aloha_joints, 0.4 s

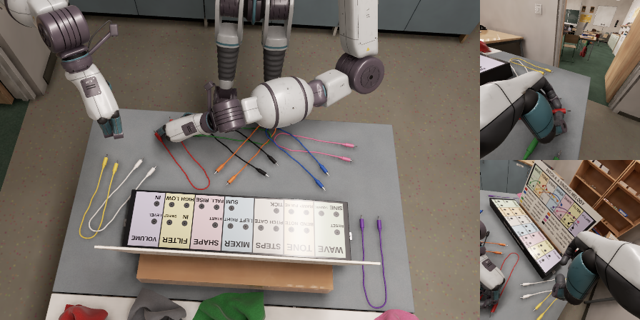R joints 48 78 -39 126 70 -59 20, 554 -335 294, 0 0 -100, 90 43 0, 12, tips 24 35 133, 26 81 135, 8 54 93. L joints 37 19 -64 103 59 -52 18, 394 -243 24, -48 -39 -79, -61 79 -2, 0, tips 25 -42 133, 27 -68 135, 9 -55 80. Torso joints 553. Base. Camera 1060 -17 1194, -43 0 -90, -6 100 3
[0.645, 0.329, -1.111, 1.791, 1.022, -0.900, 0.307, 0.00, 0.025, -0.042, 0.133, 0.027, -0.068, 0.135, 0.009, -0.055, 0.080, 0.831, 1.369, -0.682, 2.196, 1.217, -1.033, 0.353, 0.10, 0.024, 0.035, 0.133, 0.026, 0.081, 0.135, 0.008, 0.054, 0.093, 0.553, 0.000, 0.000, 0.000]

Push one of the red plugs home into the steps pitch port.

[0.660, 0.335, -1.097, 1.834, 1.022, -0.932, 0.346, 0.00, 0.025, -0.044, 0.132, 0.028, -0.066, 0.134, 0.009, -0.055, 0.082, 0.831, 1.369, -0.682, 2.196, 1.217, -1.033, 0.353, 0.10, 0.024, 0.035, 0.134, 0.026, 0.081, 0.135, 0.008, 0.054, 0.093, 0.553, 0.000, 0.000, 0.000]
